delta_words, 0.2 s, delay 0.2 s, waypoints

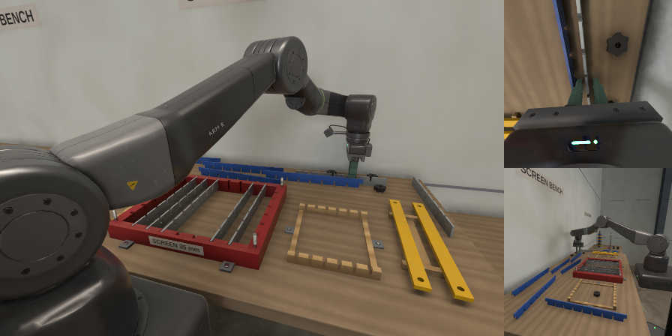R 323 320 730, 0 100 0, 30 0 95, 19. Base. Camera 345, -1 36 93, 100 2 0

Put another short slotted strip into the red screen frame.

R down 1 tipaway 0 close 19 B500500500
